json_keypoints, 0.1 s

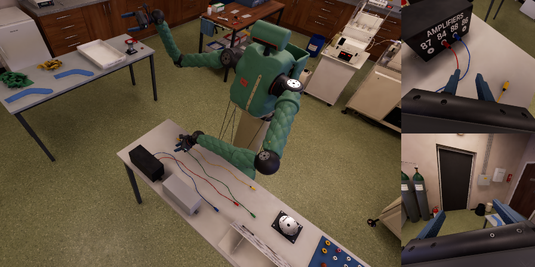R 602 -719 722, 96 -26 -7, -22 -92 33, 110. L 685 -116 110, 44 -53 -72, -78 -63 -1, 36. Base. Camera 1250 609 1326, -49 -44 -75, -73 67 8
{"right": {"points": [486.1, -688.4, 731.0, 616.0, -659.6, 700.6, 587.6, -778.8, 744.0]}, "left": {"points": [631.8, -51.9, 196.4, 662.8, -133.6, 109.5, 706.8, -98.4, 110.3]}, "base": [0.0, 0.0, 0.000]}

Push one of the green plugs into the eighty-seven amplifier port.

{"right": {"points": [486.1, -688.3, 730.6, 616.0, -659.6, 700.3, 587.5, -778.7, 743.8]}, "left": {"points": [621.7, -35.4, 196.2, 638.3, -120.2, 108.2, 687.4, -92.4, 108.7]}}
